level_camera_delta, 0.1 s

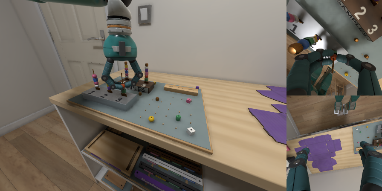R 292 -195 35, 0 100 0, -83 0 56, 126, tips 0 -75 146, 12 74 147, -12 74 147. L -65 130 286, -4 100 -2, 96 4 29, 6, tips 0 13 129, 12 -9 131, -12 -10 131. Base. Head 34 29. Camera 193, 0 48 88, 100 0 0

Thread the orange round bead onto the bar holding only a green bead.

R500500500i500500500m500500500 L500503500500500500498t500499500i500502499m500501499
